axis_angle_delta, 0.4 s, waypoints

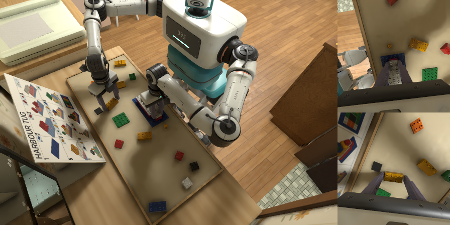R 487 -106 33, 0 0 -100, -96 -28 0, 74. L 358 95 52, 3 -1 -100, 100 -9 3, 31. Base. Camera 638 489 816, -36 -40 -84, -77 64 2

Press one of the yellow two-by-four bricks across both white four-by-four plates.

right position: 0.0 0.0 0.0; rotation: 0.36 -0.90 0.22 0.1; gripper: 2.3
left position: 0.2 -0.1 -0.2; rotation: 0.69 0.00 0.72 0.5; gripper: 2.1
base: 0.0 0.0 0.0
